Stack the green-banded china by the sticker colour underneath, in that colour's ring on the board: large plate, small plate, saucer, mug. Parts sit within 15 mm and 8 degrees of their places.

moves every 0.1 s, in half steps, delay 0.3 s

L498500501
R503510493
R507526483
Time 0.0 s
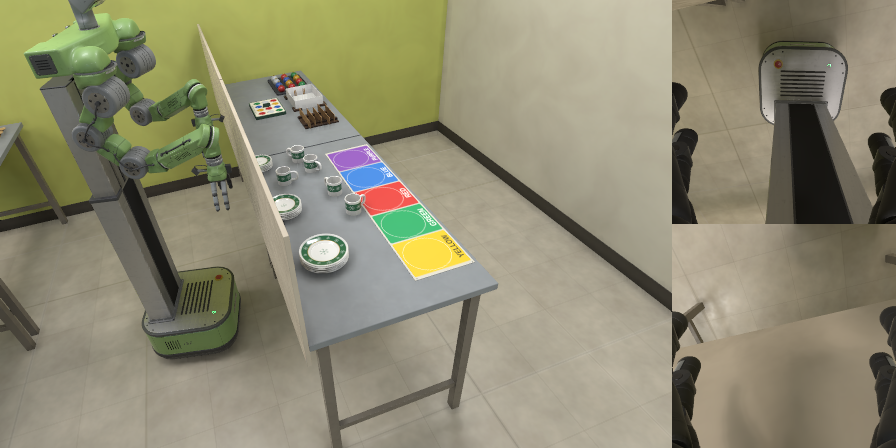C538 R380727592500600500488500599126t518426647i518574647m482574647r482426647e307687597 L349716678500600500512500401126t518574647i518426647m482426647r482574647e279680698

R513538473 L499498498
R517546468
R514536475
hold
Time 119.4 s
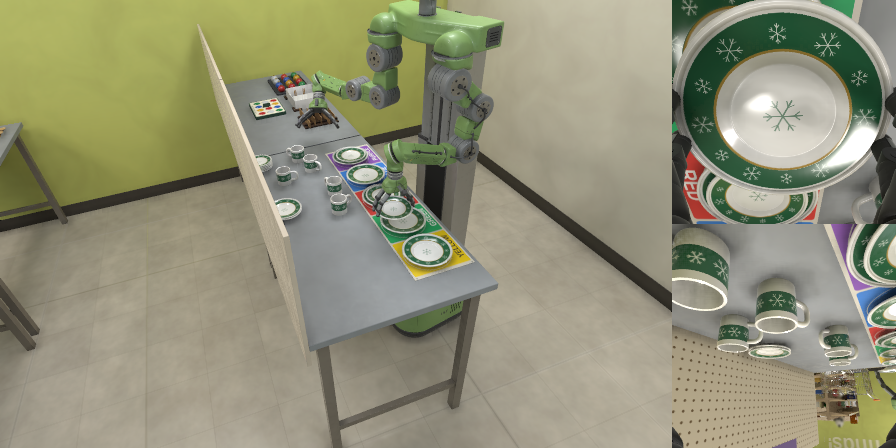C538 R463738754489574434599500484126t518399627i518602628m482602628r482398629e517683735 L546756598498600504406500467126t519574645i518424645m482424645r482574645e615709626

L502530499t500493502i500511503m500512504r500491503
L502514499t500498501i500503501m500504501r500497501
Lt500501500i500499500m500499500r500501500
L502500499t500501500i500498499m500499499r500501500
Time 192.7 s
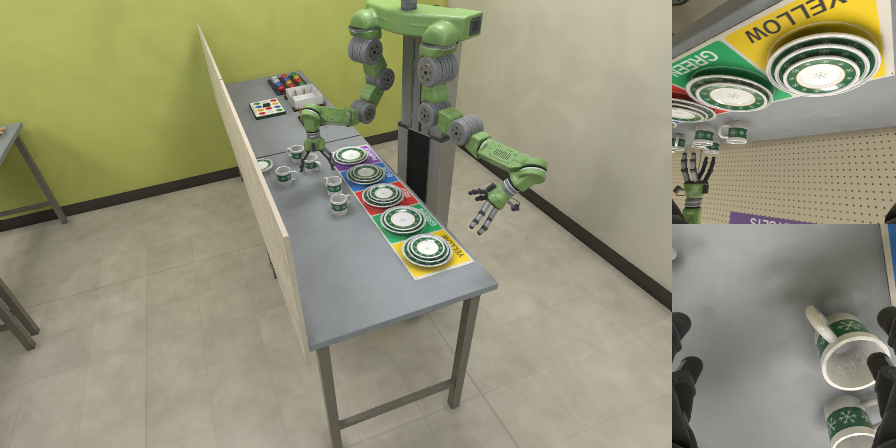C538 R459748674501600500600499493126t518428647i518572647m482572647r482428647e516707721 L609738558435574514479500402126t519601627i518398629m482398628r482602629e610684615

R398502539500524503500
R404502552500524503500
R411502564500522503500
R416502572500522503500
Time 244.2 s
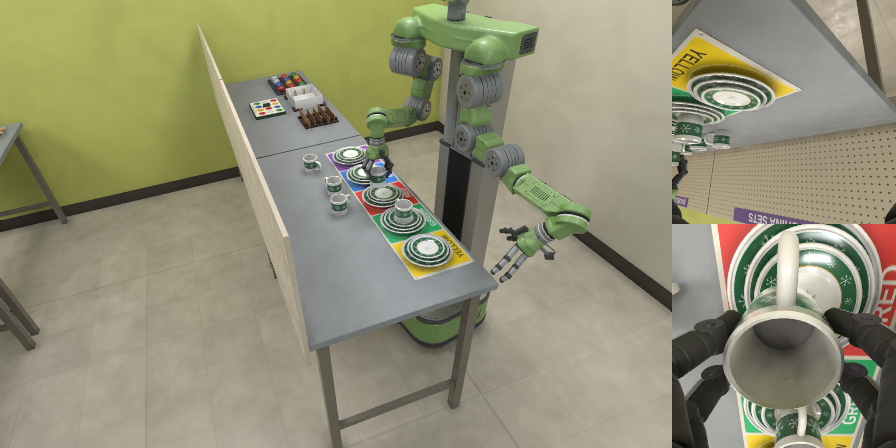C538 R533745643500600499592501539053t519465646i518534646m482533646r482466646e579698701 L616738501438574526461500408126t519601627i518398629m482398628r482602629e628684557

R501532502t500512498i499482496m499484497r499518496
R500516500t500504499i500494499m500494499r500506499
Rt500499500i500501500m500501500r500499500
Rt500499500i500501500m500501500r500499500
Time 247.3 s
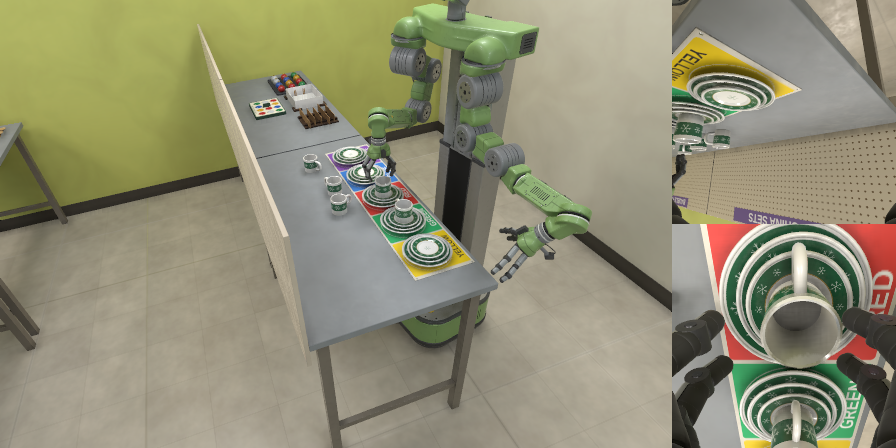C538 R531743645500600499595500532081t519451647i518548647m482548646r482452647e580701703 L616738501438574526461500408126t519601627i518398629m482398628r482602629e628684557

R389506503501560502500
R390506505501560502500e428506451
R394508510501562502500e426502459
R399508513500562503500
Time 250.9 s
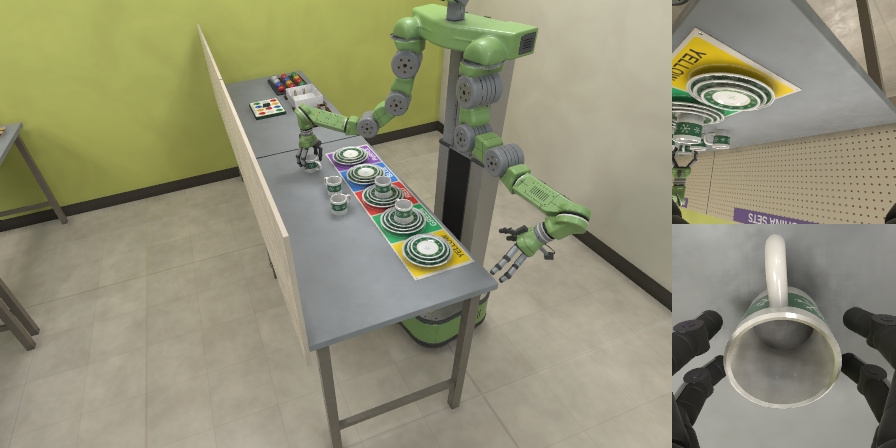C538 R453764716501600500432500427082t519451647i518548647m482548646r482451647e526710695 L615738501438574526461500408126t519601627i518398629m482398628r482602629e628684557

Rt500512500i500488500m500488500r500512500
Rt500509500i500488500m500488500r500512500
Rt500510500i500488500m500488500r500512500
Rt500511500i500488500m500489500r500512500
Rt500502499i500496499m500495499r500505499
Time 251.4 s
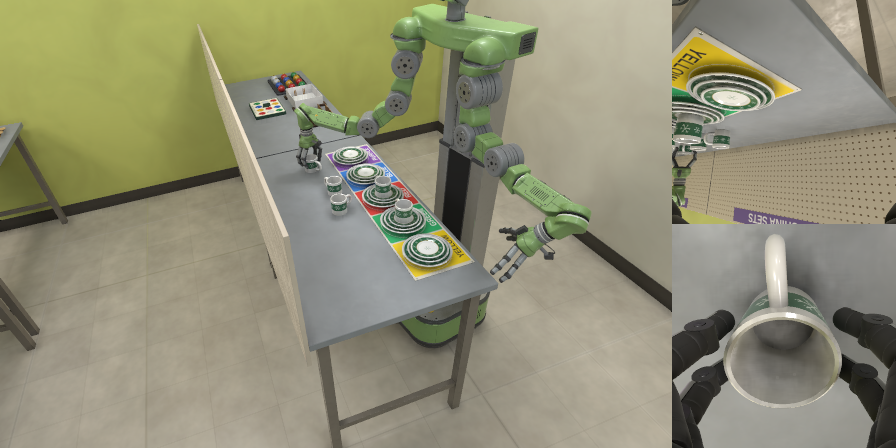C538 R453764716500600500432500427059t519462647i518538647m482537646r482462647e526710695 L615738501438574526461500408126t519601627i518398629m482398628r482602629e628684557

Rt500508498i500486497m500486497r500514497
Rt500514496i500477493m500477493r500523493
Rt500516497i500477494m500476494r500524494
Rm500477494r500524494
Rt499515497
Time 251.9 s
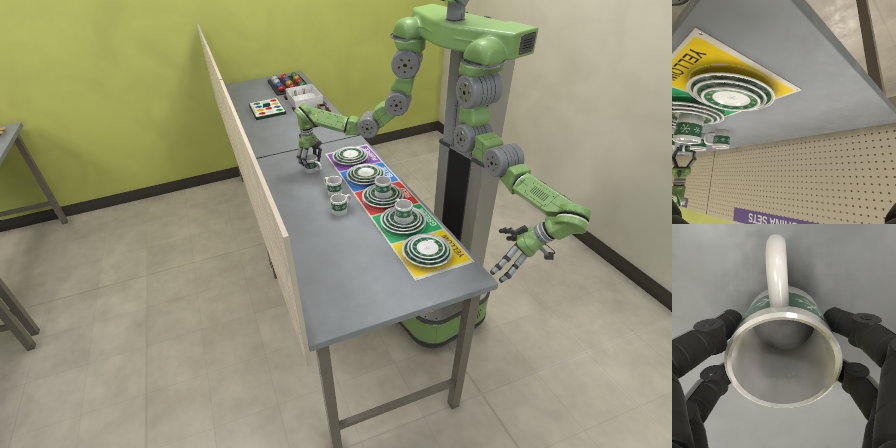C538 R453764716501600500432500426052t519466646i518533646m482534646r482465647e526710695 L615738501438574526461500408126t519601627i518398629m482398628r482602629e628684557

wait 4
R503498500
hold
hold
hold
R501484502
R501468502
R501452502
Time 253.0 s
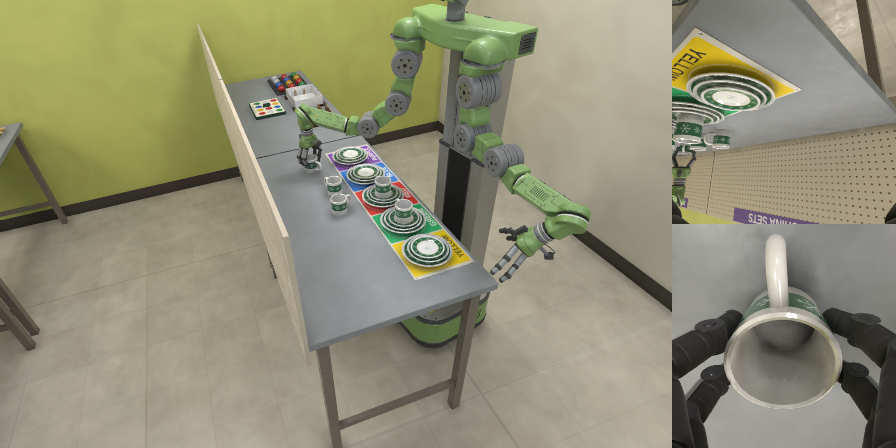C538 R453764716500600500432500426051t519466646i518533646m482534646r482466647e527710695 L615738501438574526461500408126t519601627i518398629m482398628r482602629e628684557

R502440499500498500500
R502426496495486496500
R505420489490472493500
R506432484485460489500
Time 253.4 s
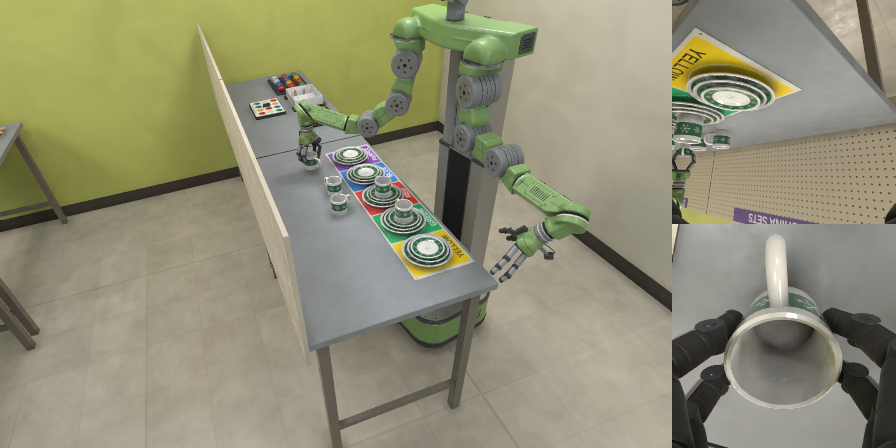C538 R453758716500600500432500426051t519466646i518533646m482534646r482466647e526709696 L615738501438574526461500408126t519601627i518398629m482398628r482602629e628684557

R506448481479450488500
R508462480475444489500
R509472481473444490500
R509480481473446493500
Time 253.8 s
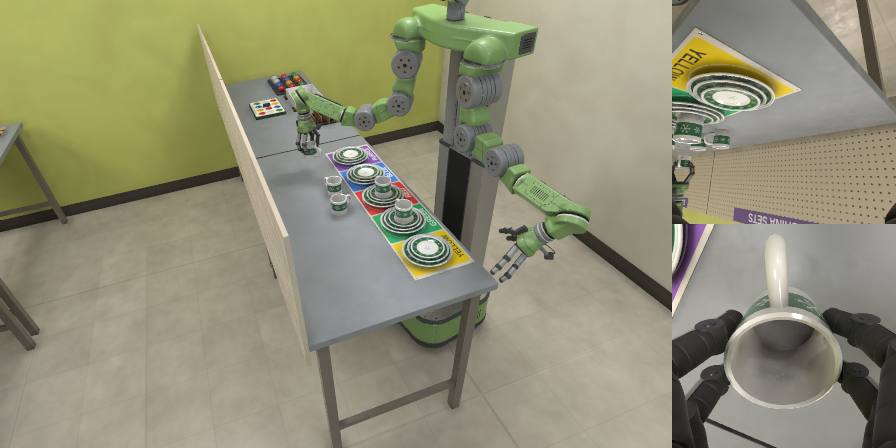C538 R454743714505600494447498415051t519466646i518533646m482534646r482466647e522700697 L615738501438574526461500408126t519601627i518398629m482398628r482602629e628684557

R508484480470448497500
R509488479469448498500
R509490481470450499500
R506494488480470500500
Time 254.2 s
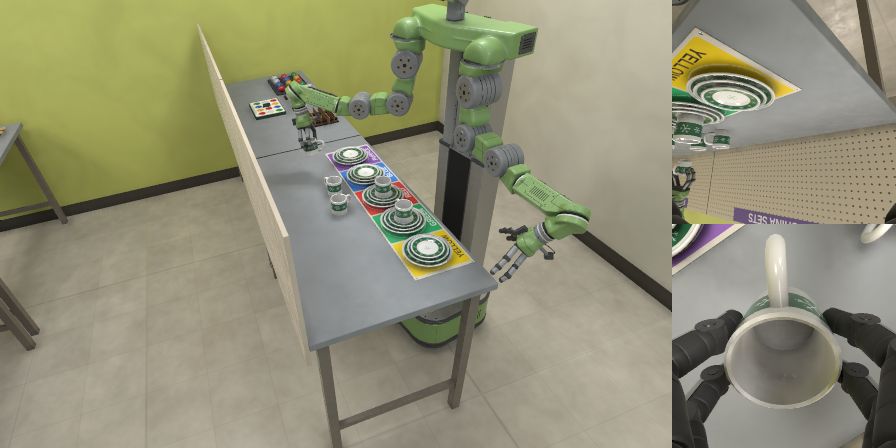C538 R456737708519596478489480403051t519466646i518533646m482534646r482466647e517685700 L615738501438574526461500408126t519601627i518398629m482398628r482602629e628684557

R503498498493490500500
hold
hold
B499501500
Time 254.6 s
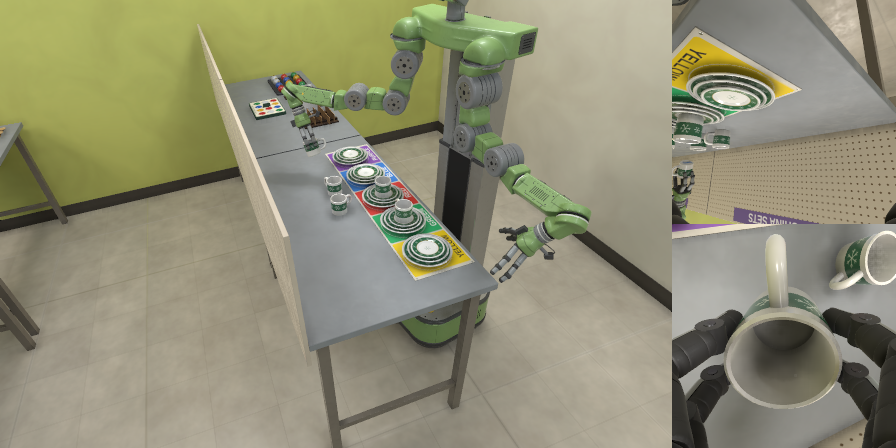C538 R458735704527591468516463408051t519466646i518533646m482534646r482466647e514679701 L615738501438574526461500408126t519601627i518398629m482398628r482602629e628684557

B494505496
B484513489
B473523482
B463531476
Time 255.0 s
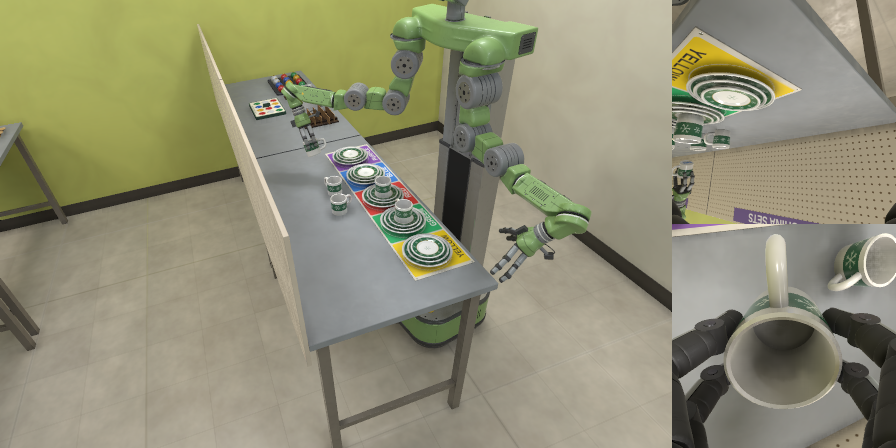C538 R458735705527591468516463408051t519466646i518533646m482534646r482466647e515679701 L615738501438574526461500408126t519601627i518398629m482398628r482602629e629684557

B457536472
B455538470
B456538470
B459535472
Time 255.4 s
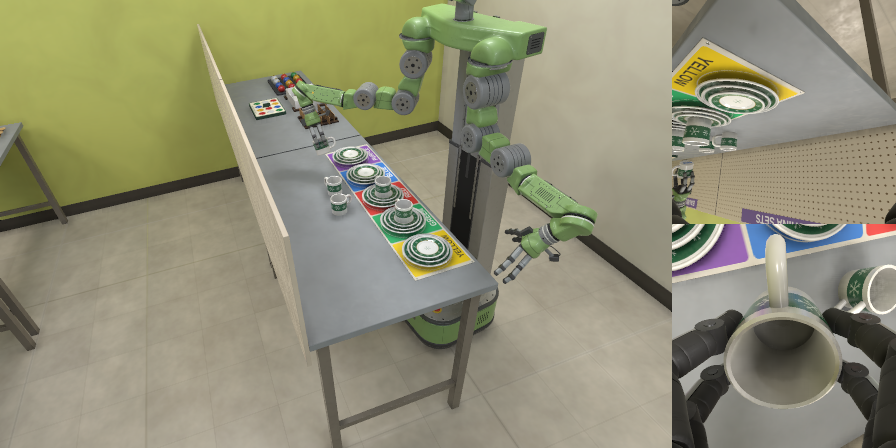C538 R473736710526591467512463408051t519466646i518533646m482534646r482466647e531679702 L620738499440575529456500410126t519601627i518398629m482398628r482602629e637684553

B466528477
B476520484
B488511491
hold
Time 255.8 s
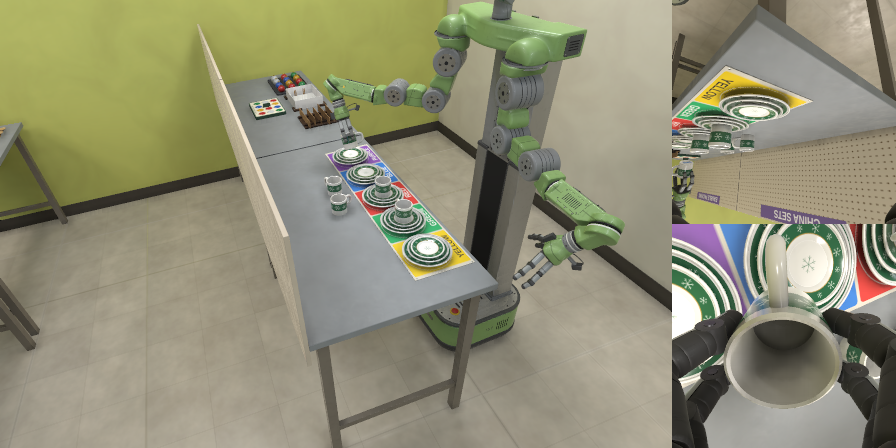C538 R508735716522591465503463407051t519466646i518533646m482534646r482466647e565679704 L634738492442574535448500415126t519601627i518398629m482398628r482602629e655684544

hold
R492504503500500497500
hold
hold
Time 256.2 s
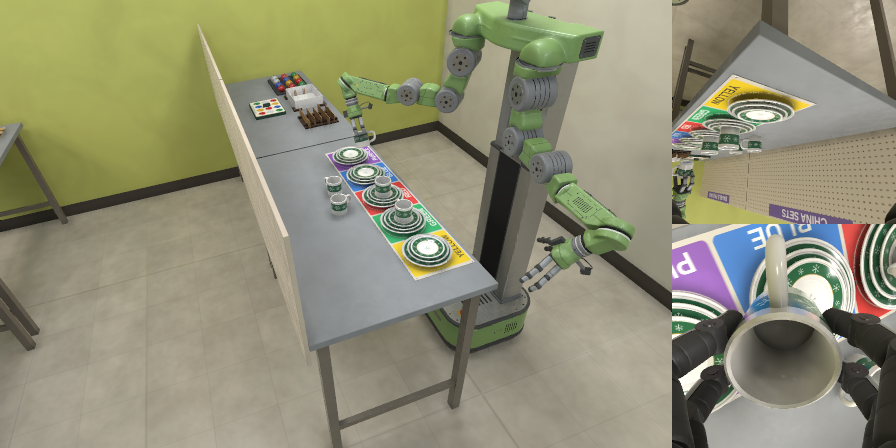C538 R516734717520591464501463407051t519466646i518533646m482534646r482466647e570679704 L637738490443574536446500416126t519601627i518398629m482398628r482602629e658684543

hold
hold
hold
hold
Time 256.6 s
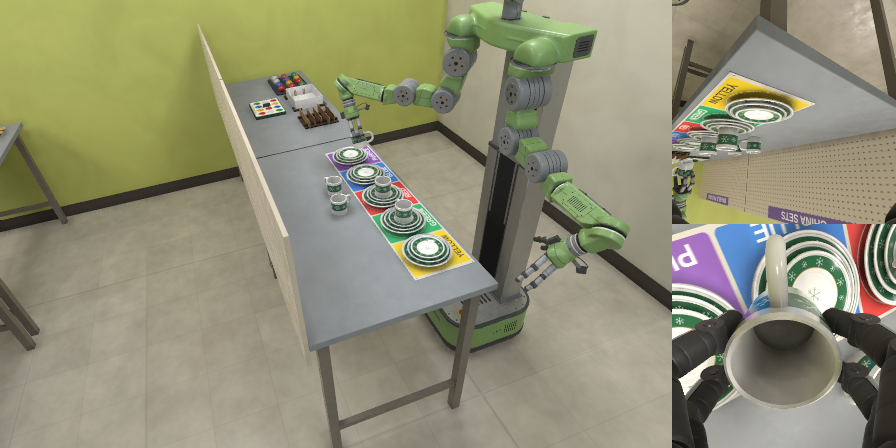C538 R514735717522591464500464407051t519466646i518533646m482534646r482466647e569679704 L635738490444574536446500416126t519601627i518398629m482398628r482602629e657684543

hold
R505502489500478510500e512502486
R509506479499456523500
R512508472499448526500
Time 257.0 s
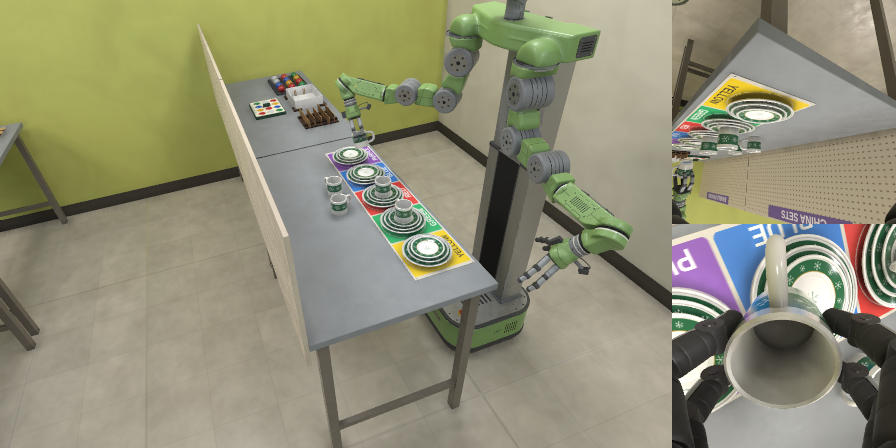C538 R515735717522591464500464407051t519466646i518533646m482534646r482466647e569679704 L636738490444574536446500416126t519601627i518398629m482398628r482602629e658684543

R511508470500446524500
R506510471502446523500
R506512474502446520500
R506512474502446520500
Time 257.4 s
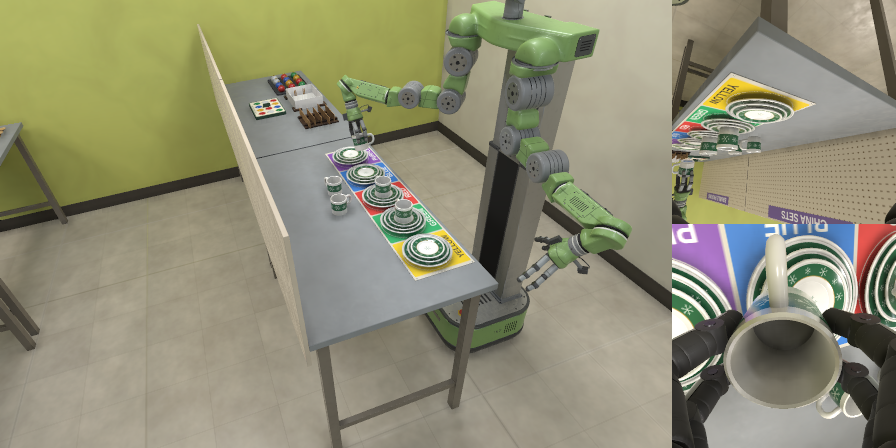C538 R516737712518594471534466412051t519466646i518533646m482534646r482466647e575683698 L636738490444574536446500416126t519601627i518398629m482398628r482602629e658684543

R507510473504446519500
R510508473503446518500
R510508473504444516500
R507510473506444515500
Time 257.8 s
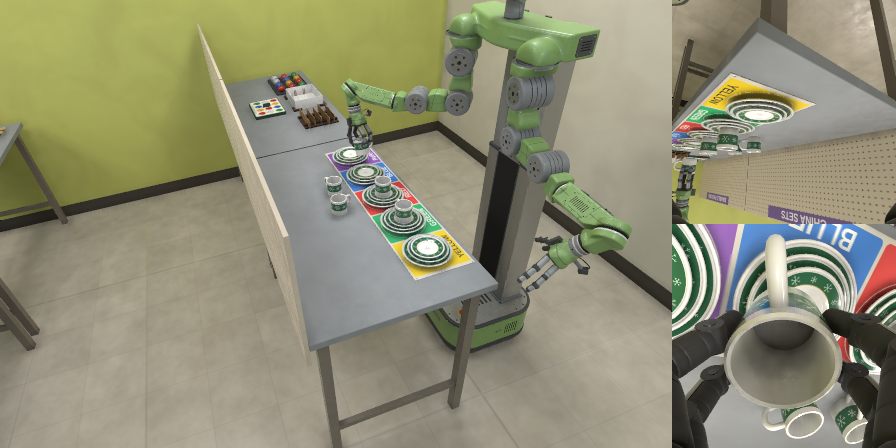C538 R516740706513597479571477433051t519466646i518533646m482534646r482466647e581686692 L636738490444574536446500416126t519601627i518398629m482398628r482602629e657684543

R507510473505446514500e526504479 Le500502500
R507512473507444513500e528504480
R507516475508444511500e528514480
R507524473508444511500
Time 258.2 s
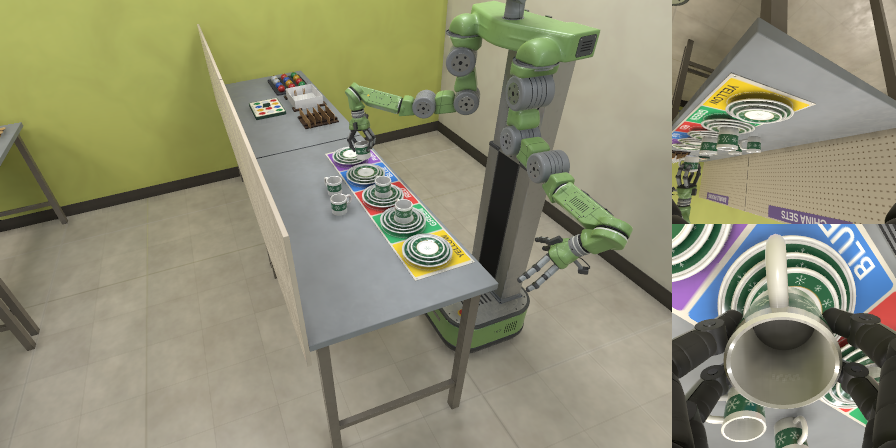C538 R518742701508599487592487463051t519466646i518533646m482534646r482466647e586688688 L636738490444574536446500416126t519601627i518398629m482398628r482602629e657684543

R509532474509446509500
R506540481507458507500
R503546488503474505500
R502540496501488502500
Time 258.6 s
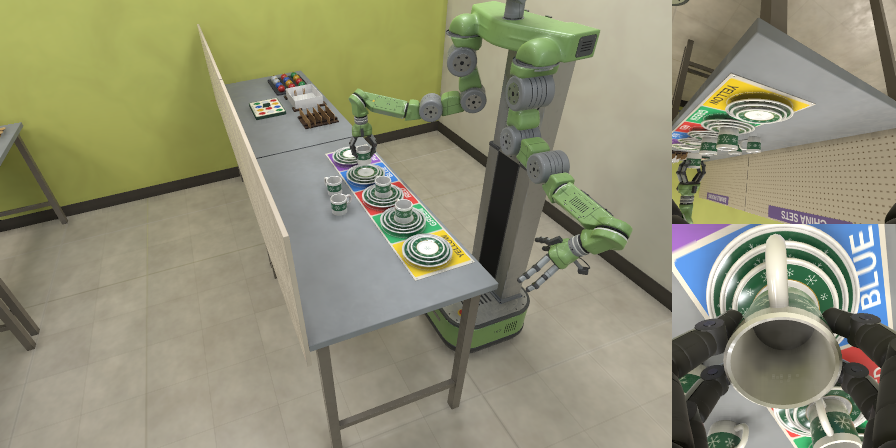C538 R519746695503600495600497505051t519466646i518533646m482534646r482466647e592691684 L636738490444574536446500416126t519601627i518398629m482398628r482602629e657684543

R501530502501496502500t500511497i500483496m500483496r500518496
R502514503t500504499i500494499m500494499r500506499
Rt500499500i500501500m500501500r500499500
Rt500499500i500501500m500501500r500499500
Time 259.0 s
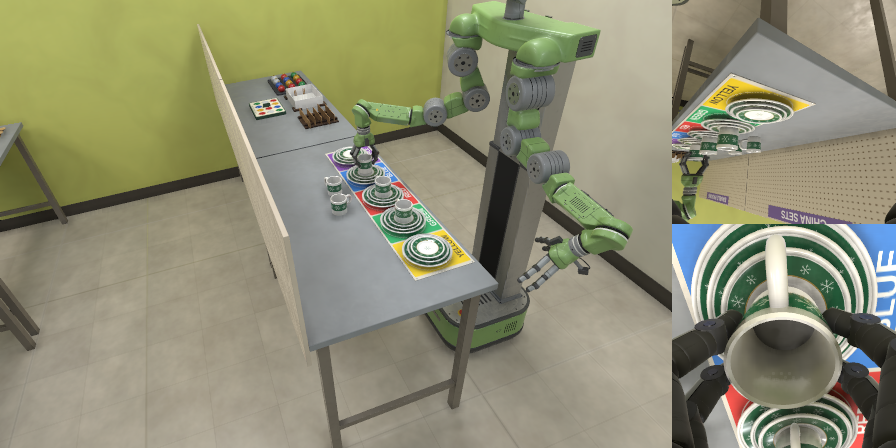C538 R519756692501600500596499527051t519466646i518533646m482534646r482465647e595695682 L636738490444574536446500416126t519601627i518398629m482398628r482602629e657684543

R501500502t500498500i500502500m500501500r500499500
Rt500498500i500502500m500502500r500498500
Rt500495500i500506500m500506500r500495500
Rt500490500i500511500m500511500r500489500
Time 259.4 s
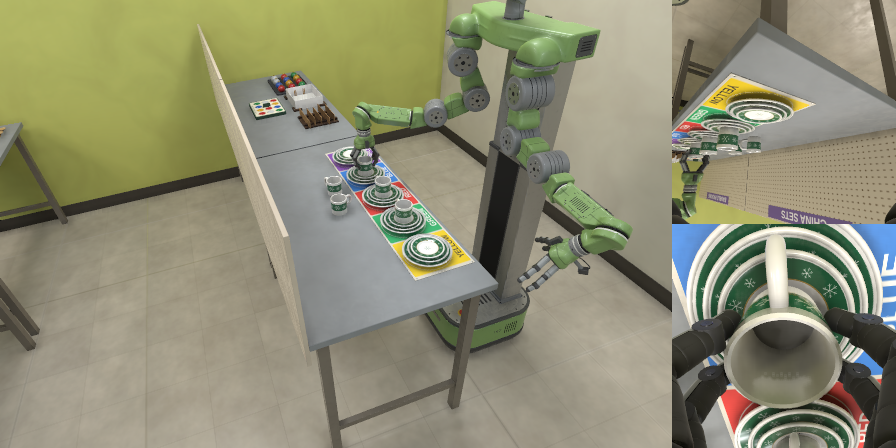C538 R519757692500600500596500527056t519463646i518536646m482536646r482463647e596696682 L636738490444574536446500416126t519601627i518398629m482398628r482602629e657684543

Rt500491500i500511500m500510500
Ri500507500
hold
hold
hold
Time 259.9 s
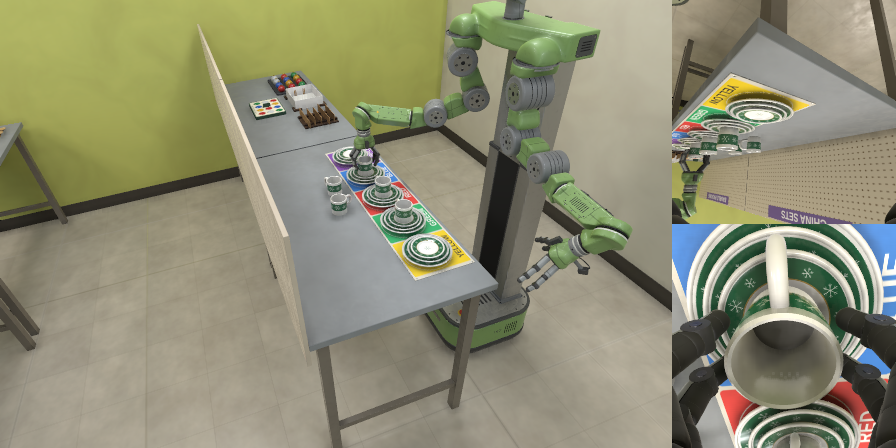C538 R519757692500600500596500527075t519454646i518545647m482545646r482454647e596696682 L636738490444574536446500416126t519601627i518398629m482398628r482602629e657684543

hold
R501480502
R501456502
R497436500500498500500
R489426491500496500500t499498500i500501500m500502500r500499500e483478500
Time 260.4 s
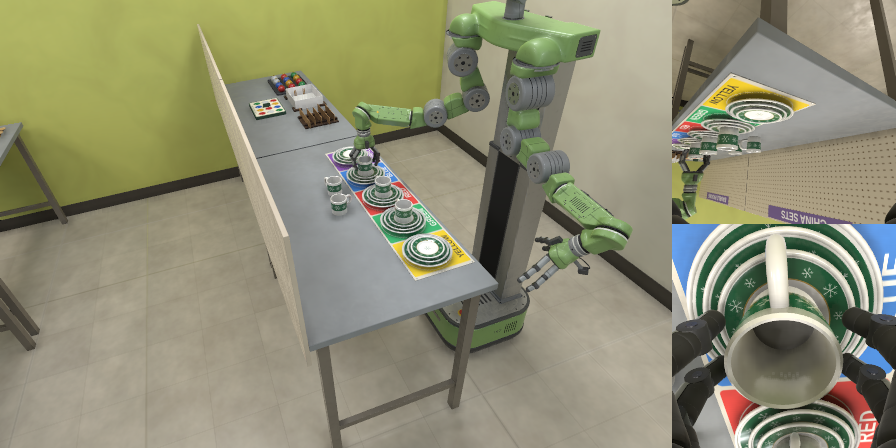C538 R519757692500600500596500527079t519453646i518548647m482547646r482452647e596696682 L636738490444574536446500416126t519601627i518398629m482398628r482602629e657684543

R469434473500492500500
R447454457499486498500i500501500
R432484446499484498500
R428512441500482500500
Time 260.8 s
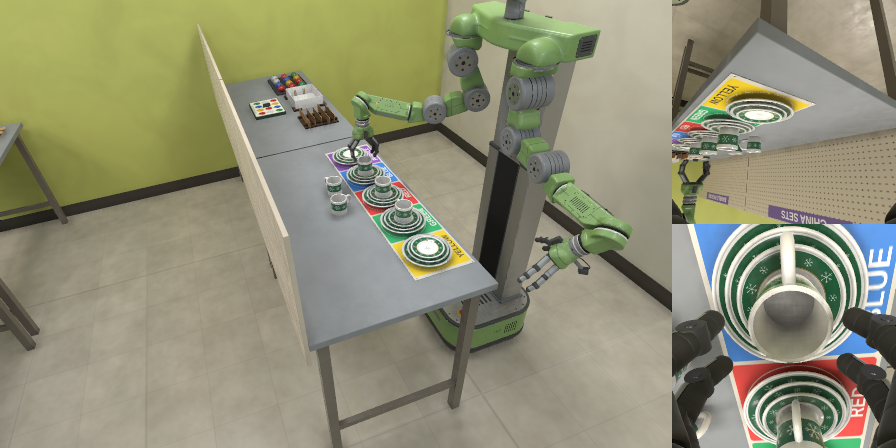C538 R517743690499600500596500529080t518452646i518548647m482548646r482452647e594692682 L636738490444574536446500416126t519601627i518398629m482398628r482602629e657684543

R427526439498482501500
R430528440498482501500
R432528443500482503500
R434528446498484504500
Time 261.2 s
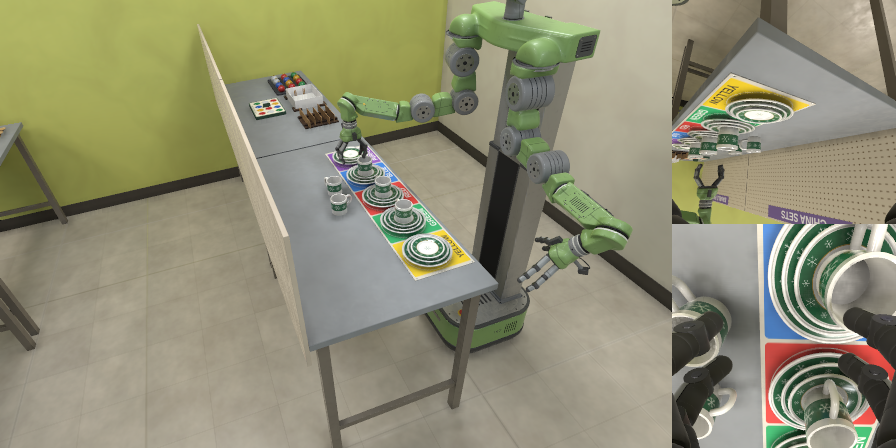C538 R503741678501600501591499541082t518451646i518549647m482549646r482452647e581688679 L636738490444574536446500416126t519601627i518398629m482398628r482602629e657684543

R443526452498486504500
R456520463500488503500
R476512480
R492504496
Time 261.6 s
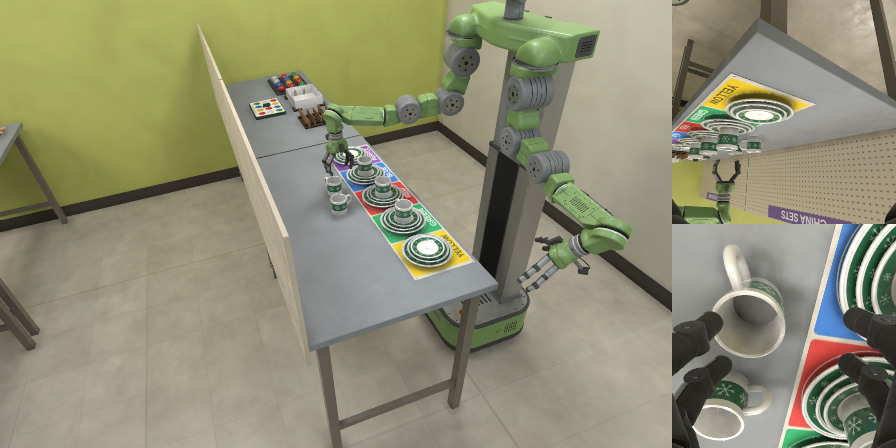C538 R488747665501600500585499552082t518451646i518549647m482549646r482452647e565686674 L636738490444574536446500416126t519601627i518398629m482398628r482602629e658684543

hold
R502498503498500501500
R502502503 L502498503
R500522503498500501500
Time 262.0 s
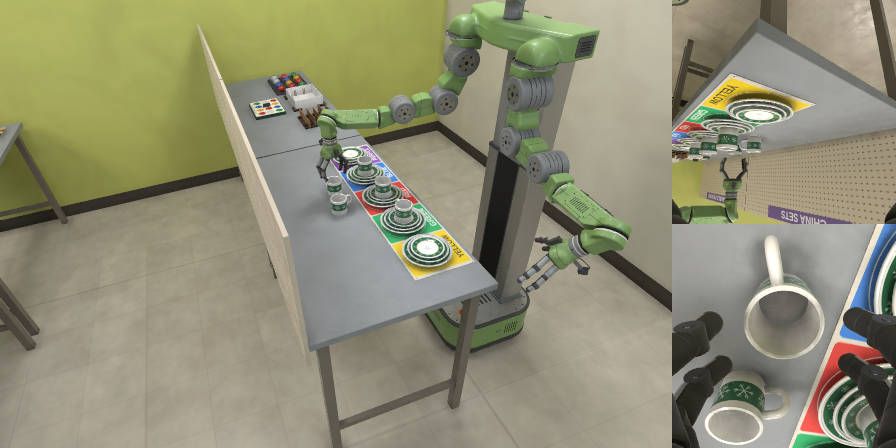C538 R483750661500600500583499555082t518451646i518549647m482549646r482452647e559684671 L636738490444574536446500416126t519601627i518398629m482398628r482602629e658684543

R500544503
R501554502
R501550502
R501540502
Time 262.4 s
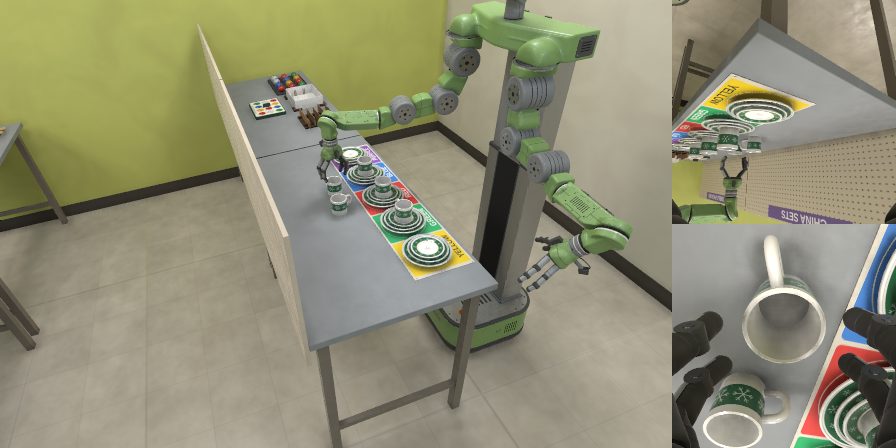C538 R483754661500600500583500555082t518451646i518549647m482549646r482452647e559686672 L636738490444574536446500416126t519601627i518398629m482398628r482602629e658684543

R502528503
R502514503
R501504502
hold
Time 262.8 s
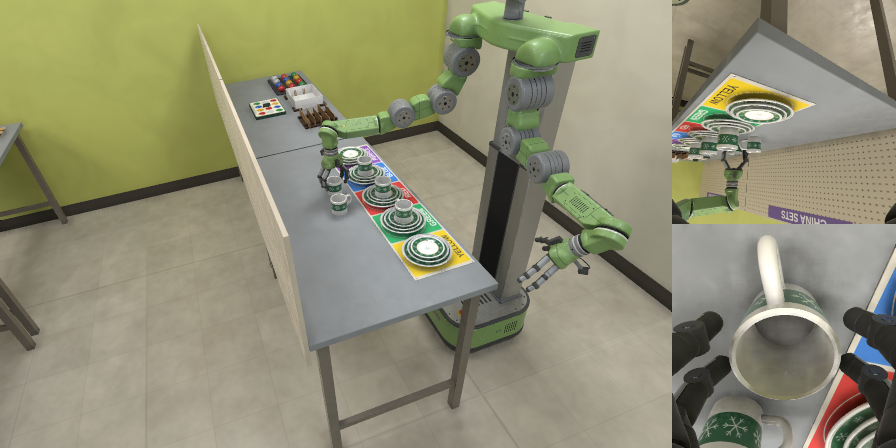C538 R483763661500600500583500555082t518451646i518549647m482549646r482452647e559689671 L636738490444574536446500416126t519601627i518398629m482398628r482602629e658684543

R501498502t500504500i500497500m500496500r500503500
Rt500509500i500491500m500491500r500508500
Rt500512500i500488500m500487500r500512500
Rt500510500i500488500m500487500r500512500
Rt500511500i500488500m500488500r500512500
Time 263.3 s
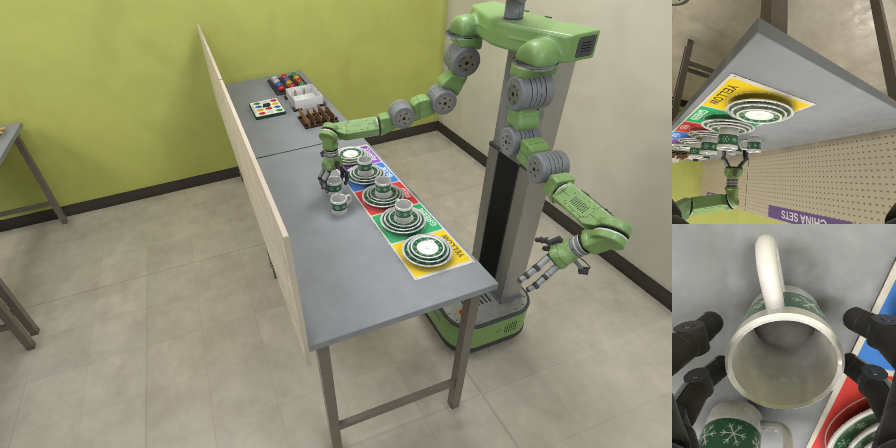C538 R483764661500600500583500555080t518452646i518548647m482548646r482452647e559689671 L636738490444574536446500416126t519601627i518398629m482398628r482602629e658684543

Rt500511500i500489500m500493500r500512500
Rt500504499i500493499m500492499r500507499
Rt500510497i500483496m500482496r500516496
Rt500515496i500475493m500474493r500523493
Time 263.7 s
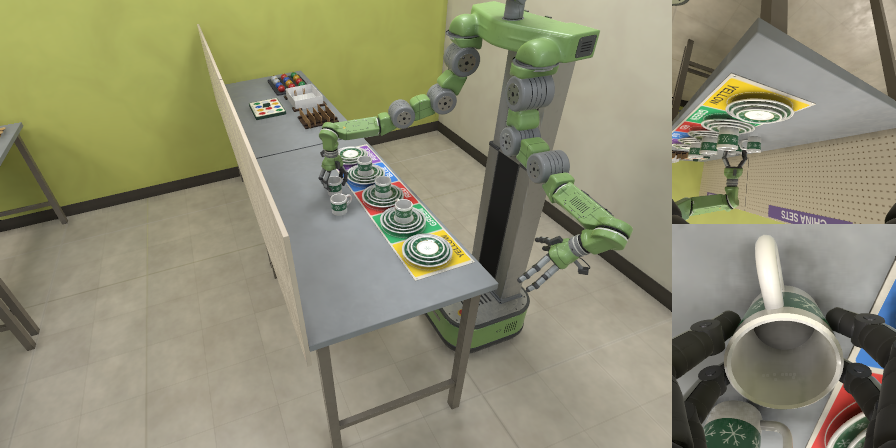C538 R483764661500600500583500555055t518465647i518535647m482536647r482465647e559689671 L636738490444574536446500416126t519601627i518398629m482398628r482602629e658684543

hold
Ri500477494m500476494
hold
hold
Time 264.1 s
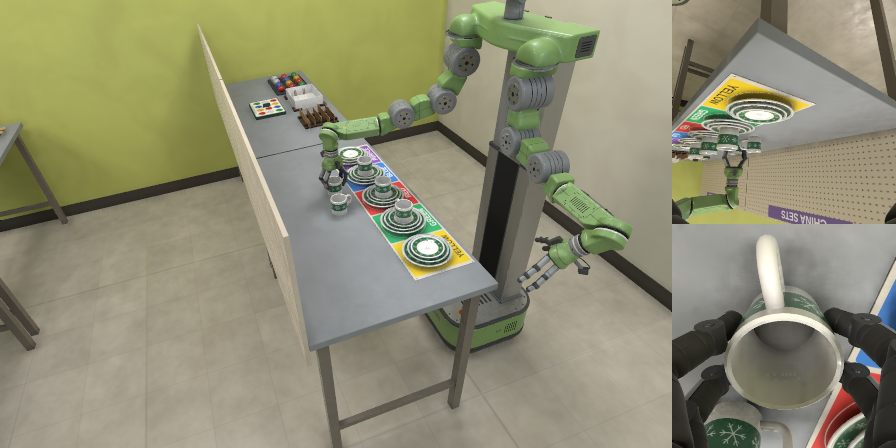C538 R483764661500600500583500555052t518466646i518534646m482534646r482466646e559690671 L636738490444574536446500416126t519601627i518398629m482398628r482602629e658684543

R501486502
R501470502
R502454503
R510444503496500498500
R523436505490504493500
R539436506485508486500
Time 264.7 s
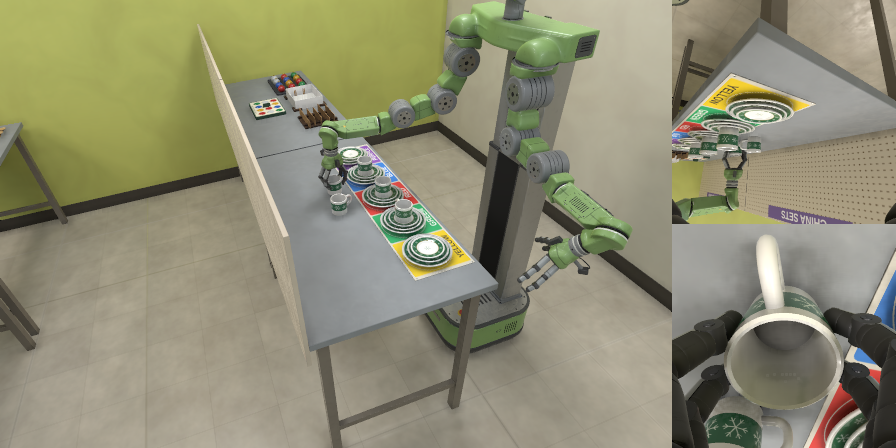C538 R483760661500600499583501555052t518466646i518534646m482534646r482466646e560688672 L636738490444574536446500416126t519601627i518398629m482398628r482602629e658684543

R551444510482510481500
R560454511476510477500
R564458511475512476500
R564460511477512475500
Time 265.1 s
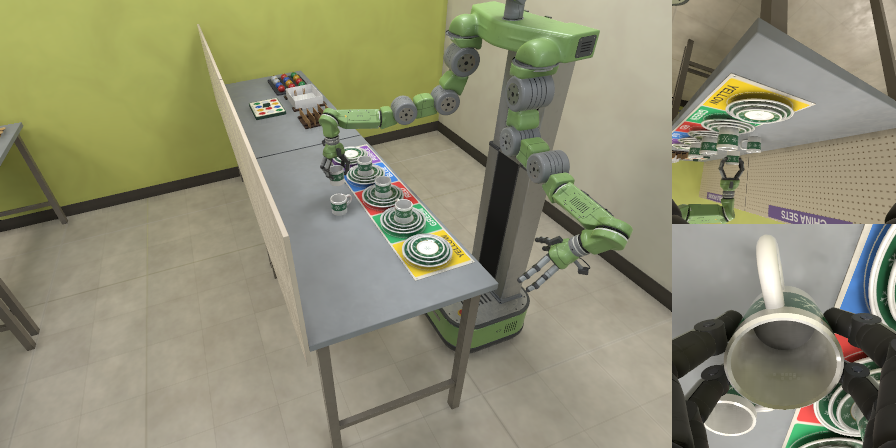C538 R487749662504600493585500553052t518466646i518534646m482534646r482466646e562686674 L636738490444574536446500416126t519601627i518398629m482398628r482602629e658684543

R560466511480510475500
R550470508482508478500
R531482505490506485500
R512492503495502493500
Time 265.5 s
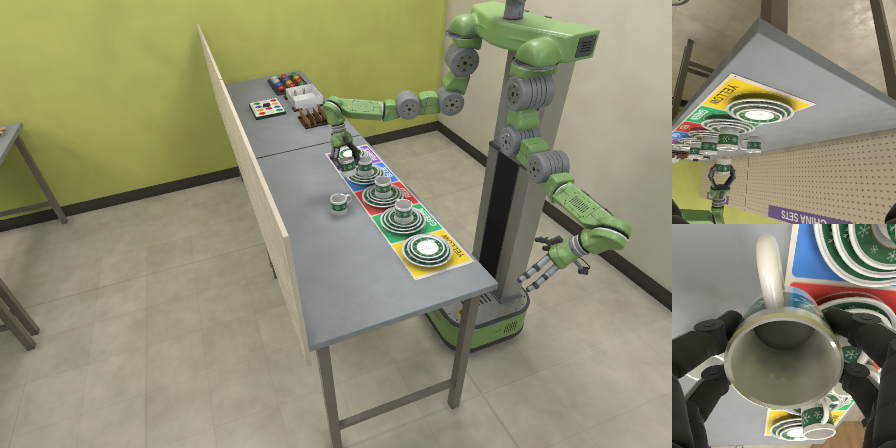C538 R502738663520594474589494545052t518466646i518534646m482534646r482466646e567681680 L636738490444574536446500416126t519601627i518398629m482398628r482602629e658684543

R503498500
hold
R505500497
R518498477503502500500
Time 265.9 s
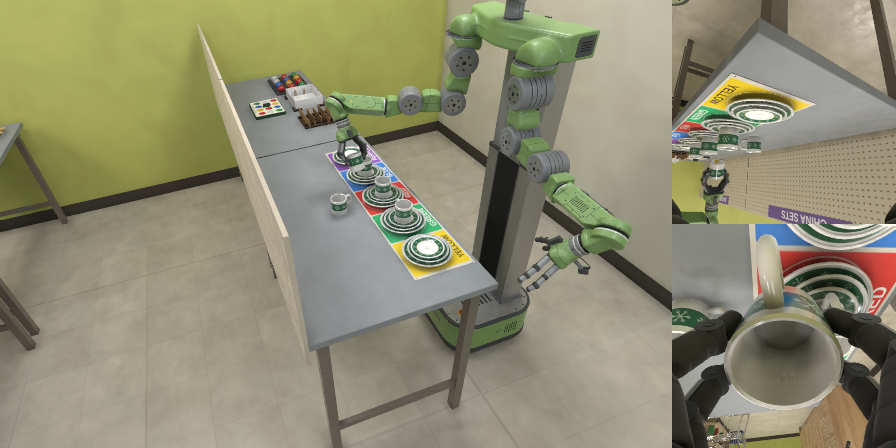C538 R508735664526590466590490543052t518466646i518534646m482534646r482466646e568680681 L636738490444574536446500416126t519601627i518398629m482398628r482602629e658684543

R531494453506502501500e533510477
R541494431508504504500e545514470
R550494415508506504500e552518465
R557494408508506504500
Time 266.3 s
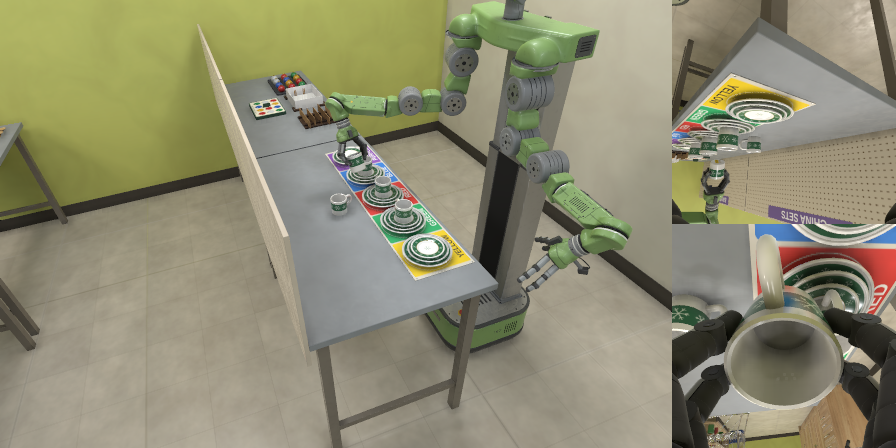C538 R509735661526591467590489542052t518466646i518534646m482534646r482466646e570680680 L636738490444574536446500416126t519601627i518398629m482398628r482602629e658684543

R556492406511506505500
R554492404510506503500
R556494403508506504500
R557494405508506504500
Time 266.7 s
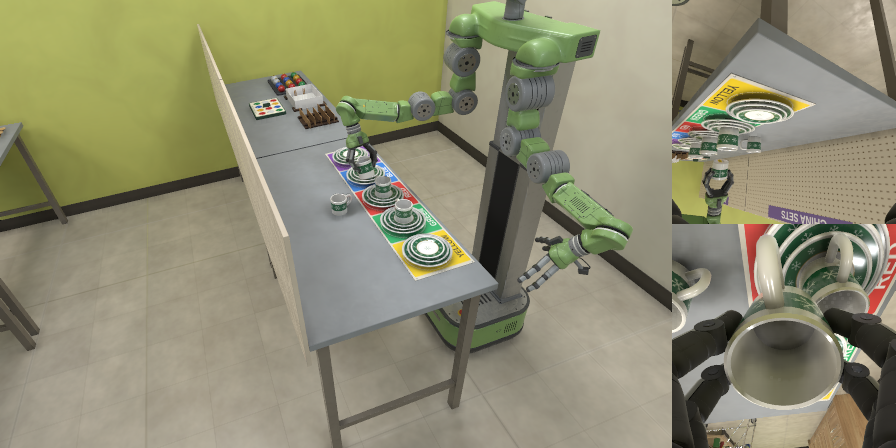C538 R519734644522593472592490538052t518466646i518534646m482534646r482466646e581684673 L636738490444574536446500416126t519601627i518398629m482398628r482602629e658684543

R557492405508506504500
R554492404508506504500
R556494403506504505500
R556494406507506507500
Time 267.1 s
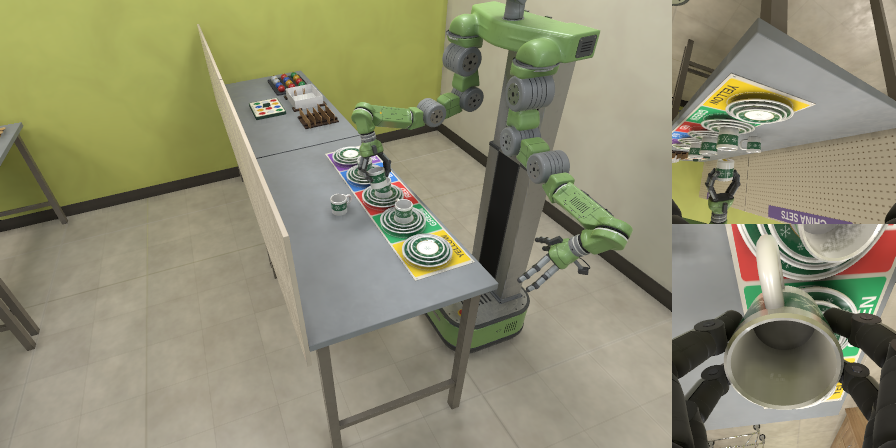C538 R532733620517596480594490532052t518466646i518534646m482534646r482466646e590689665 L636738490444574536446500416126t519601627i518398629m482398628r482602629e657684543

R557492405509506506500
R556490403508506504500
R556492403506506505500
R556494406507506507500
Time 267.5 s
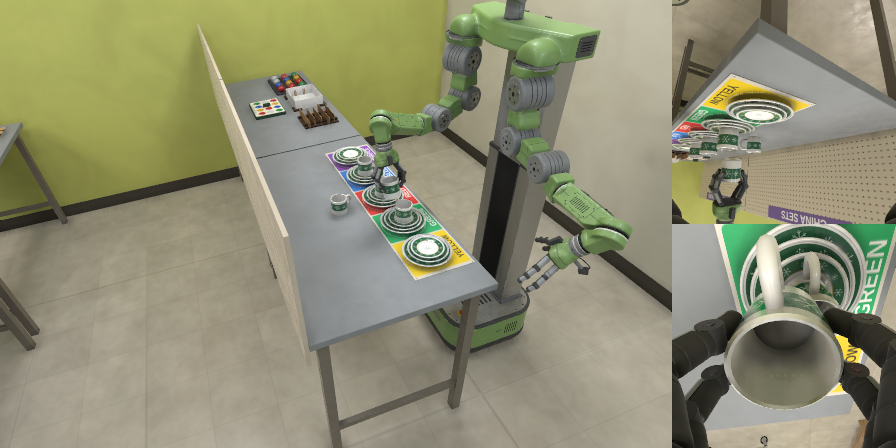C538 R542733601512598485596492528052t518466646i518534646m482534646r482466646e592691658 L636738490444574536446500416126t519601627i518398629m482398628r482602629e657684543

R556492406507506507500
R556492403506506505500
R556498406506506505500e508476423
R552518411506506505500e514478431
